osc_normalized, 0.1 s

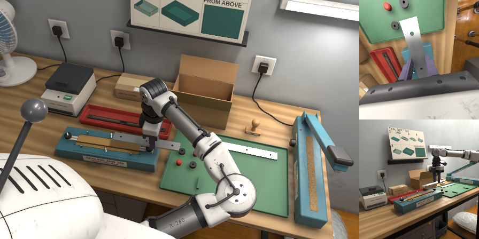R 665 -11 129, -1 0 -100, -100 -8 1, 31. Base. Camera 58 -219 945, 66 14 -74, 26 -97 5

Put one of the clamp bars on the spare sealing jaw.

[-0.039, 0.143, -0.010, -0.008, -0.001, 0.011, 0.61, 0.000, 0.000, 0.000]
